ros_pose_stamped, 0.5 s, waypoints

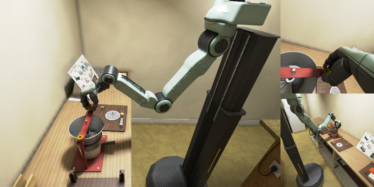R 701 0 248, 1 0 -100, 82 -58 1, 20, tips 19 35 148, 31 74 150, 8 74 149, -13 52 68. Base. Camera 560 740 809, -15 -83 -53, -99 14 7
pose: {position: {x: 0.7012, y: -0.0005, z: 0.2483}, orientation: {x: 0.888, y: 0.460, z: 0.007, w: 0.001}}
gripper: {position: 0.0204}
thumb: {thumb_x: 0.0194, thumb_y: 0.0348, thumb_z: 0.1484}
index: {index_x: 0.0311, index_y: 0.0742, index_z: 0.1499}
middle: {middle_x: 0.0081, middle_y: 0.0744, middle_z: 0.1492}
ring: {ring_x: -0.0135, ring_y: 0.0518, ring_z: 0.0677}
base: {forward: 0.0000, left: 0.0000, turn_left: 0.000}

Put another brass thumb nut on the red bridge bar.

pose: {position: {x: 0.7012, y: -0.0005, z: 0.2723}, orientation: {x: 0.887, y: 0.462, z: 0.007, w: 0.001}}
gripper: {position: 0.0336}
thumb: {thumb_x: 0.0193, thumb_y: 0.0267, thumb_z: 0.1488}
index: {index_x: 0.0305, index_y: 0.0847, index_z: 0.1504}
middle: {middle_x: 0.0081, middle_y: 0.0835, middle_z: 0.1497}
ring: {ring_x: -0.0135, ring_y: 0.0508, ring_z: 0.0707}
